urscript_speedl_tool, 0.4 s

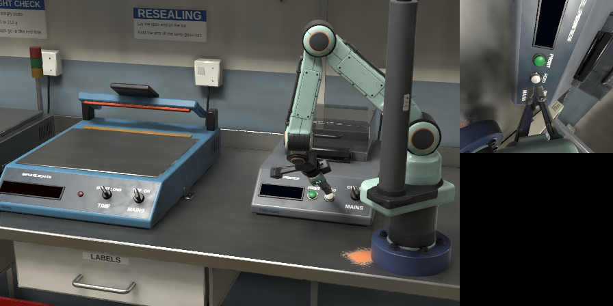R 226 671 1704, 40 67 62, -21 -59 78, 0. Camera 1668, 0 32 95, 100 1 0

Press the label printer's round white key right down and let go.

speedl(in_tool([0.003, -0.002, 0.009, 0.00, 0.00, 0.00]), a=5)
rq_move(255)
